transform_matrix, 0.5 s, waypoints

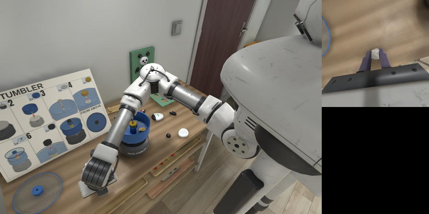R 417 425 15, 33 4 -94, 12 -99 0, 24. Base. Camera 59 410 671, 66 -40 -63, -46 -89 8
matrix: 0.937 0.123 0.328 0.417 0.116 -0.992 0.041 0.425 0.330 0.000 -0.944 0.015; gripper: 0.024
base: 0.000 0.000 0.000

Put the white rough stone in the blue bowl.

matrix: 0.938 0.122 0.325 0.417 0.116 -0.992 0.038 0.424 0.328 0.002 -0.945 0.035; gripper: 0.000
